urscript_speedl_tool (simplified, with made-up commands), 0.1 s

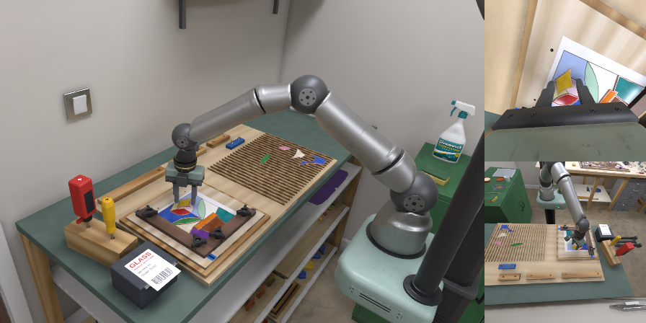R -122 707 931, 0 100 0, 99 0 -12, 43. Base. Camera 762, 4 51 86, 100 -8 0

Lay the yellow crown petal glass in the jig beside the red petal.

speedl(in_tool([0.000, 0.000, 0.000, 0.00, 0.00, 0.00]), a=5)
rq_move(248)
set_base([0.000, 0.000, 0.00])
